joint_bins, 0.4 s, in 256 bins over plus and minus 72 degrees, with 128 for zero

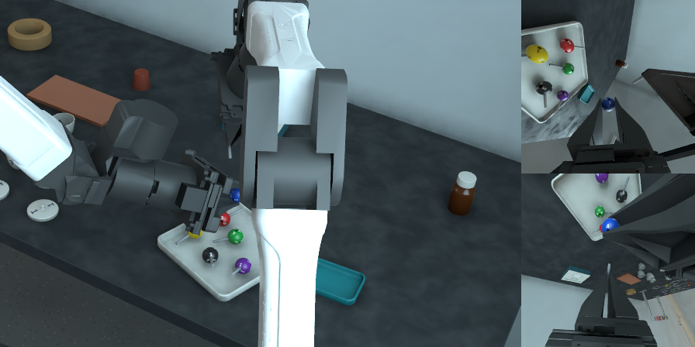R joints 23 40 58 54 77 -5, 520 -67 158, 34 38 -86, -55 82 15, 3. L joints 47 29 114 -30 84 -71, 466 -95 118, 55 -74 -39, 52 -7 85, 22. Camera -386 -380 852, 76 22 -61, 34 -94 8

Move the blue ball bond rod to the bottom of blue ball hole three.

134 124 136 133 130 96 0 132 136 137 104 141 72 58
